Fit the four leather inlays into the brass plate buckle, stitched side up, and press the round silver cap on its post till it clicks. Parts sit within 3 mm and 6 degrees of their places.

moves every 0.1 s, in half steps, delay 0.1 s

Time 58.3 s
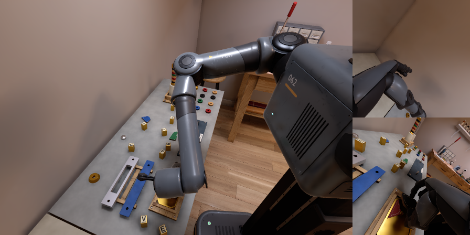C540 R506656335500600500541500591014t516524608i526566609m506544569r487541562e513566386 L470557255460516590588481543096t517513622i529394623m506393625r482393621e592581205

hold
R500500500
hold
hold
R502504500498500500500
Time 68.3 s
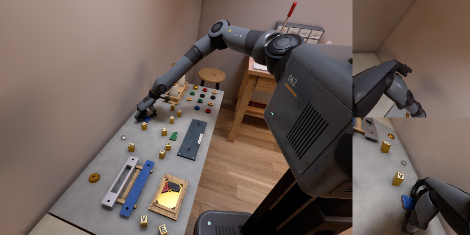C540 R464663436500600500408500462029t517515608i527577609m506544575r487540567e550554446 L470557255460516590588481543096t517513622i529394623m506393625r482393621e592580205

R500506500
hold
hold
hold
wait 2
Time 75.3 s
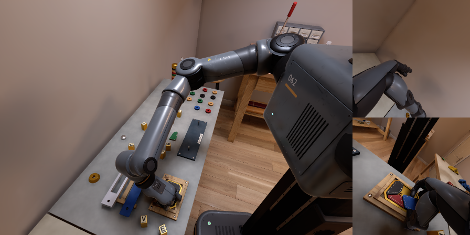C540 R495660321497600501592503461018t517522608i526569609m506544569r487541562e516572392 L470557255460516590588481543096t517513622i529394623m506393625r482393621e592580205

R500504500e497494497
hold
hold
hold
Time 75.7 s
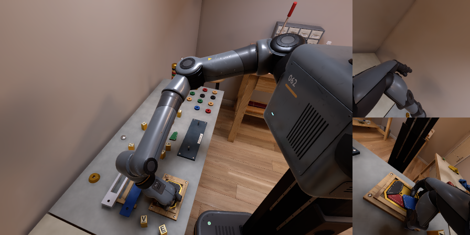C540 R495660321497600502592503461018t517522607i526569609m506544569r487541562e515571391 L470557255460516590588481543096t517513622i529394623m506393625r482393621e592580205

hold
R500500500
R500500502
hold
R501500504500502500500
hold
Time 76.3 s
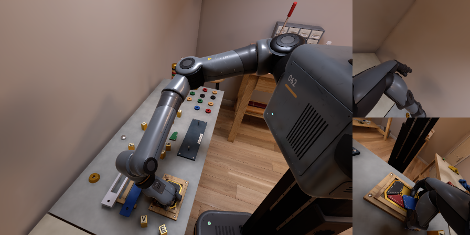C540 R495660321497600501592503461018t517522608i526569609m506544569r487541562e515571391 L470557255460516590588481543096t517513622i529394623m506393625r482393621e592580205

hold
R500502502
hold
hold
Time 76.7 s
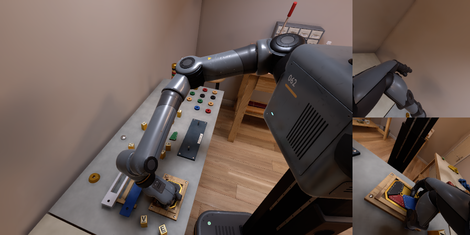C540 R495660321497600502592503460018t517522608i526569609m506544569r487541562e515571392 L470557255460516590588481543096t517513622i529394623m506393625r482393621e592580205

Rt502501500
Rt501500500i500499500
Rt500499500i500501500
Rt499498500
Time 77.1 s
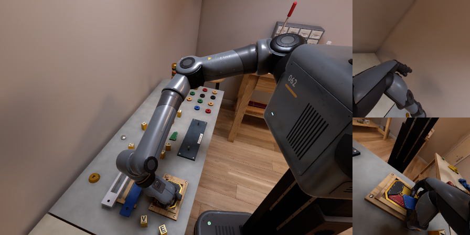C540 R495660322497600502592503460018t517522608i526569609m506544569r487541562e515571392 L470557255460516590588481543096t517513622i529394623m506393625r482393621e592580205

Rt499497500i500502500
Ri500502500
Rt500496501i500503500
hold
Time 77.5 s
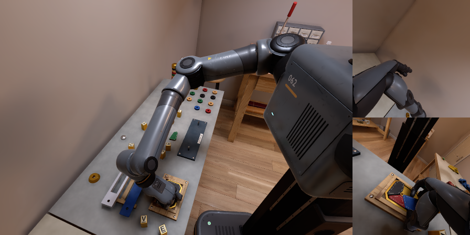C540 R495660322497600502592503460022t517520607i526572609m506544569r487541562e515571392 L470557255460516590588481543096t517513622i529394623m506393625r482393621e592580205

Rt500496501
hold
R500502500
Rt500498500
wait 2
R498500500
R494500501
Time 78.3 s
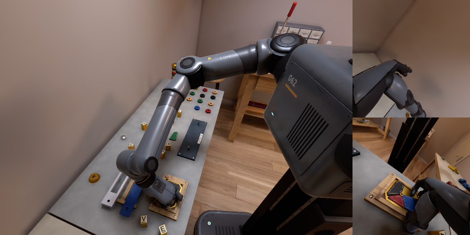C540 R495660321497600502592503460026t517516607i526573609m506544569r487541562e515571392 L470557255460516590588481543096t517513622i529394623m506393625r482393621e592580205

R494500501
R496500501t500501500
hold
R498500500
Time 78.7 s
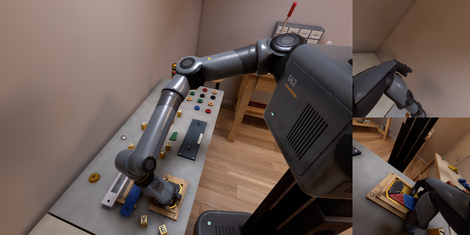C540 R494660322497600502592503460026t517516608i526573609m506544569r487541562e515571392 L470557255460516590588481543096t517513622i529394623m506393625r482393621e592580205

hold
hold
R500494500t501503500i500497500m500500506r500499505
R502486502t501501500i500499500
R501474506t501503500i500497499m500500503r500500502
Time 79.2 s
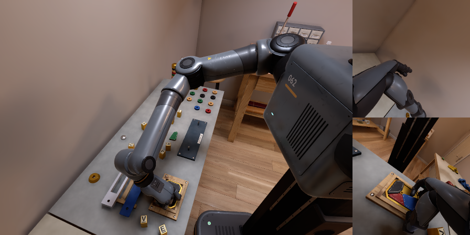C540 R494659322497600501592503460024t517518608i526572609m506544572r487540564e515571392 L470557255460516590588481543096t517513622i529394623m506393625r482393621e592580205

R500466510i500498499m500500498r500501498
R502462528500502500500t500502500i500499500m500500501r500500501
R505464550500502498500i500498500m500500501r500500501
R507478576500504498500t499501500i500501501m500500502r500499502e513474567
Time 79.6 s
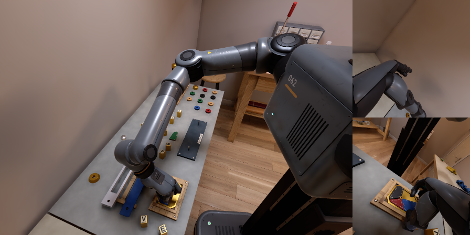C540 R494652326497600501591503460020t518520608i526571609m506544573r487541565e515567397 L470557255460516590588481543096t517513622i529394623m506393625r482393621e592580205

R510492592500506498500t500501500i500499500e524474579
R512498598500506498500t500501500i500501500m500500501r500500501e530482577
R514500599500506498500e535486574
R512500600500506498500e538484569
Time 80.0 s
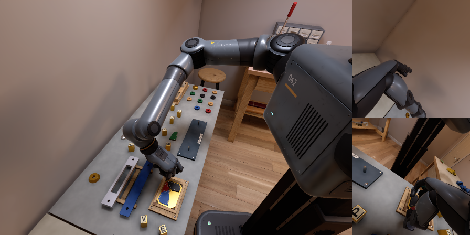C540 R496650346498600501590502456019t518522608i526570609m506544575r487540567e520562414 L470557255460516590589481543096t517513622i529394623m506393625r482393621e592580205

R512500598500506498500e538484561
R511500596500506498500e542482558
R511500596500506498500e540482551
R512500598500506498500e541482546
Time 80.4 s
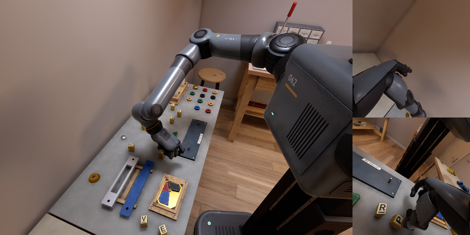C540 R498650368498600500588502452019t518522608i526571609m506544575r487540567e529558429 L470557255460516590589481543096t517513622i529394623m506393625r482393621e592580205

R509500596500506498500e540484540
R510500592500506498500e536486533
R509502588
R508506574500504498500
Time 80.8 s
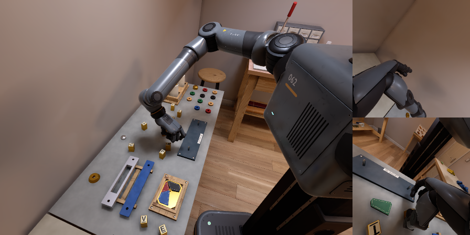C540 R501650390499600500585500448019t518522608i526571609m506544575r487540567e538554438 L470557255460516590589481543096t517513622i529394623m506393625r482393621e592580205

R507512558
R503512540
R502512528502500500500
R502508516
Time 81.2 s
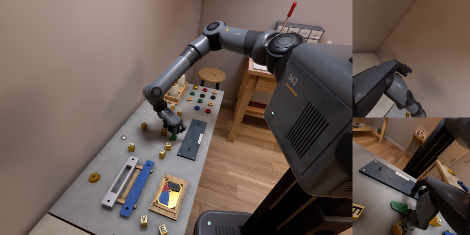C540 R502652402500600499584500447019t518522608i526571609m506544575r487540567e543554442 L470557255460516590588481543096t517513622i529394623m506393625r482393621e592580205

R502504508
hold
hold
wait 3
R502508502
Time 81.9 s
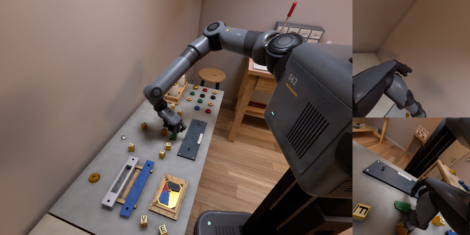C540 R502653403500600500584500447019t518522608i526571609m506544575r487540567e544554442 L470557255460516590588481543096t517513622i529394623m506393625r482393621e592580205

R503516505
R506522507500502500500
R506526507
R505524505500502500500
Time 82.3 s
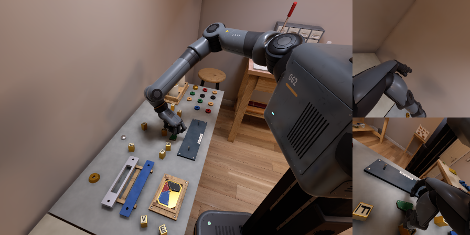C540 R502656404500600500584500446019t518522608i526571609m506544575r487540567e544556442 L470557255460516590588481543096t517513622i529394623m506393625r482393621e592580205

R505526505
R503534503t499500500
R497528503
R498518500e492506494
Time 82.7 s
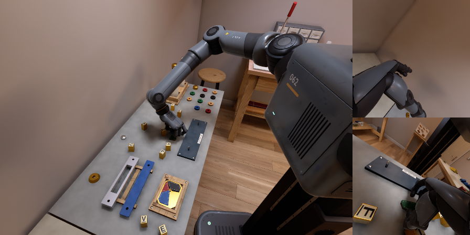C540 R504662405500600500584500445019t518522608i526571609m506544575r487540567e544558442 L471557255460516590588481543096t517513622i529394623m506393625r482393621e592580205

R502510498e490502494
R502506500
R500504500
R500504500
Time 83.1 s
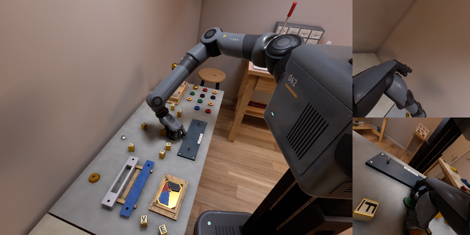C540 R503665405500600500584500445019t517522608i526571609m506544575r487540567e542560440 L471557255460516590588481543096t517513622i529394623m506393625r482393621e592580205

hold
hold
hold
hold
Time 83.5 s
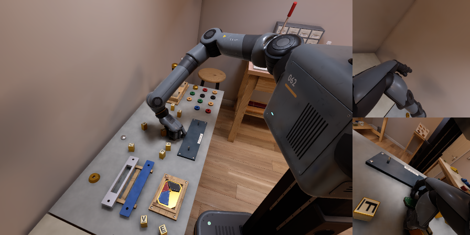C540 R503665405500600500584500445019t517522607i526571609m506544575r487540567e542560440 L470557255460516590588481543096t517513622i529394623m506393625r482393621e592580205

hold
R500502502
R500504502
Rt500499501
R500504500
hold
Ri500500501
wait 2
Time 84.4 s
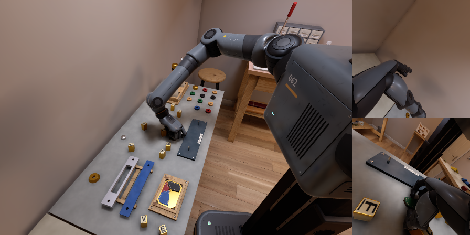C540 R503665405500600500584500445019t517522607i526571609m506544575r487540567e542560440 L471557255460516590588481543096t517513622i529394623m506393625r482393621e592580205

R500502500t500504500i499495500
Rt500505500
R500502500
Ri499495500
R502502500
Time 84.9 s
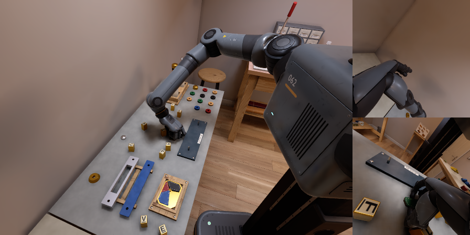C540 R503665405500600500584500445013t517526607i526566609m506544575r487540567e542560440 L470557255460516590588481543096t517513622i529394623m506393625r482393621e592580205

Rt500502500i499495500
Rt500499500i500499500
Rt501500500i500499499m500500497r500500498
Rt501502500i500498499r500500497
Rm500500497
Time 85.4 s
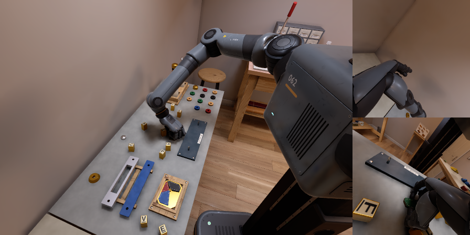C540 R504665405500600500584500445011t517526607i525563609m506544574r487540566e542560440 L470557255460516590588481543096t517513622i529394623m506393625r482393621e592580205

Rt500502500m500500497r500500497
hold
hold
R500500500
R500496500i500497499m500500499r500501499
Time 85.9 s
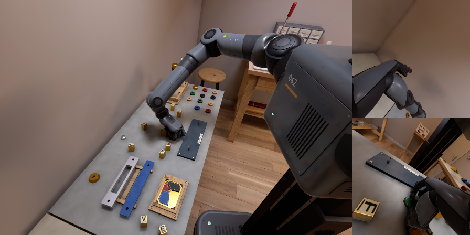C540 R503665405500600500584500445010t517527607i525563609m506544570r487540562e542560440 L470557255460516590588481543096t517513622i529394623m506393625r482393621e592580205

R500490500
R500486500
R500488500
R500490500
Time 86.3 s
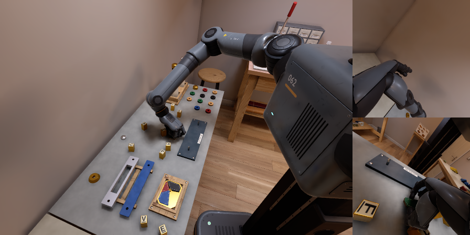C540 R503663405500600500584500445010t517527608i525563609m506544569r487541562e543559441 L470557255460516590588481543096t517513622i529394623m506393625r482393621e592580205

R500494500
hold
hold
R502490500
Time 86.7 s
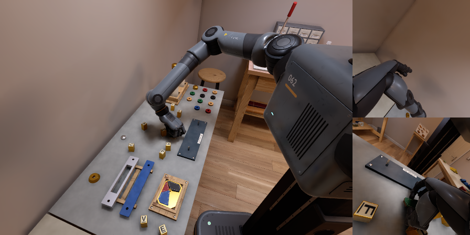C540 R503662405500600500584500445010t517527608i525563609m506544569r487541562e543558441 L470557255460516590588481543096t517513622i529394623m506393625r482393621e592580205

R502478500
R500466500
R500456498500502500500
R499448488500514500500
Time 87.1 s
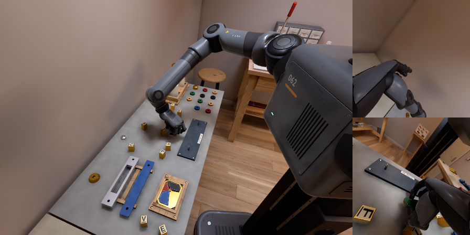C540 R504656405500600500584500445010t517527608i525563609m506544569r487541562e544556442 L470557255460516590588481543096t517513622i529394623m506393625r482393621e592580205

R498450474500528500500
R499472459500546500500e517474513
R500492445500562500500
R501500440500568500500
